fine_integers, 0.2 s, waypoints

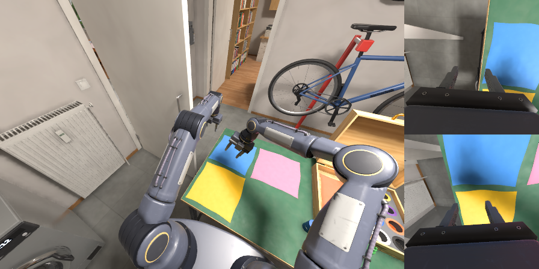R 529 29 1015, -3 33 -94, -18 -93 -32, 60. L 681 197 1016, 8 6 -100, -17 -98 -7, 60. Base. Head 20 45. Camera 51 28 1602, 66 24 -71, 34 -94 0
52926,2941,101496,-27980,2490,865,5984,68101,19696,101562,-30637,2689,-1085,5982,0,0,0,3508,7837

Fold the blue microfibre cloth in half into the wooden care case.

53433,897,101172,-28126,4687,785,5984,68187,18883,101230,-30527,4995,-933,5982,2,1,4,3505,7837
